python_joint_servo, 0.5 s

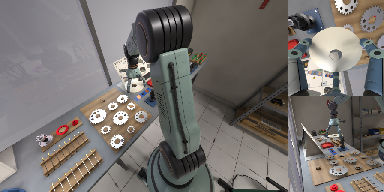R joints 29 18 99 5 57 -75, 422 -227 184, 1 1 -100, 73 68 1, 131, tips 0 -74 147, 63 37 147, -64 37 147. Torso joints 280. Base. Camera 22 149 673, 42 -52 -74, -77 -63 0
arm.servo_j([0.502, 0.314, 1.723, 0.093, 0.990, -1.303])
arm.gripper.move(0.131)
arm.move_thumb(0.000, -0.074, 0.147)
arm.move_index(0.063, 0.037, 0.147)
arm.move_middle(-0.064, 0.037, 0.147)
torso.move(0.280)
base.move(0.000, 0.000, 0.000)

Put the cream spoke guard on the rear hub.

arm.servo_j([0.752, 0.258, 1.855, 0.120, 0.941, -1.571])
arm.gripper.move(0.117)
arm.move_thumb(0.000, -0.070, 0.148)
arm.move_index(0.058, 0.033, 0.148)
arm.move_middle(-0.058, 0.034, 0.149)
